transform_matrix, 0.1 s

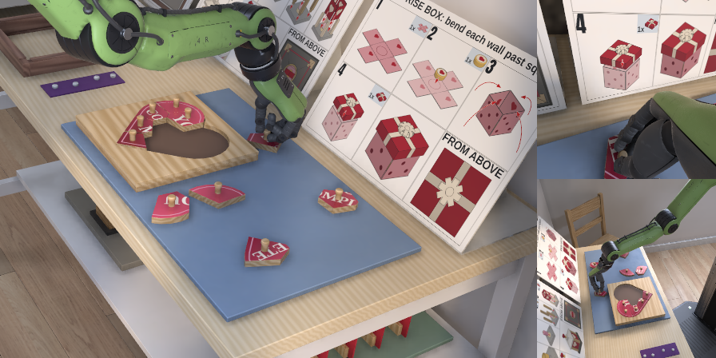R 601 -290 40, 8 38 -92, 42 -85 -32, 7, tips 15 34 125, 24 55 126, 7 57 126, -10 41 66. Base. Camera -519 -1012 795, 71 45 -54, 58 -81 9
matrix: 0.902 0.424 0.079 0.601 0.365 -0.849 0.382 -0.290 0.229 -0.316 -0.921 0.040; gripper: 0.007; thumb: 0.015 0.034 0.125; index: 0.024 0.055 0.126; middle: 0.007 0.057 0.126; ring: -0.010 0.041 0.066
base: 0.000 0.000 0.000

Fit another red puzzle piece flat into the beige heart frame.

matrix: 0.903 0.423 0.078 0.601 0.365 -0.850 0.380 -0.290 0.227 -0.314 -0.922 0.040; gripper: 0.000; thumb: 0.015 0.040 0.123; index: 0.023 0.053 0.125; middle: 0.007 0.054 0.124; ring: -0.010 0.041 0.065
